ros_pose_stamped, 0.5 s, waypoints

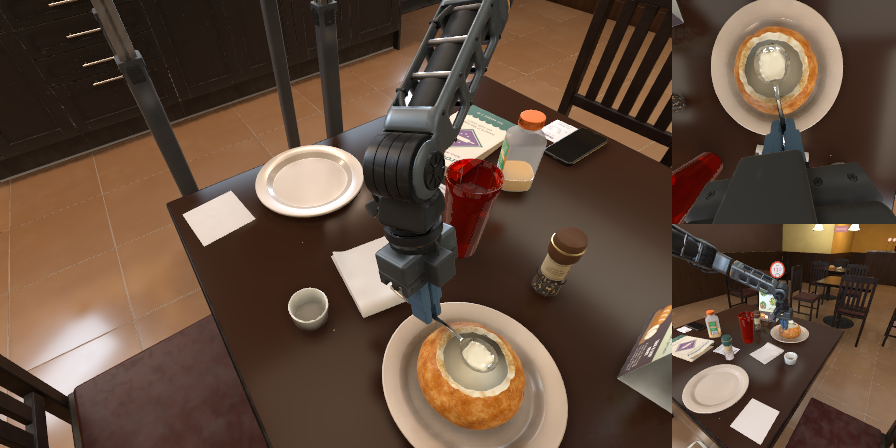R 894 -50 105, 27 4 -96, 17 -99 1, 8. Camera 1096 -275 592, -62 30 -73, 51 86 -7
pose: {position: {x: 0.8935, y: -0.0502, z: 0.1050}, orientation: {x: -0.987, y: -0.083, z: -0.137, w: 0.006}}
gripper: {position: 0.0078}

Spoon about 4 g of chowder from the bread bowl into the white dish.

pose: {position: {x: 0.7464, y: -0.1428, z: 0.1094}, orientation: {x: -0.989, y: -0.086, z: -0.121, w: -0.005}}
gripper: {position: 0.0003}
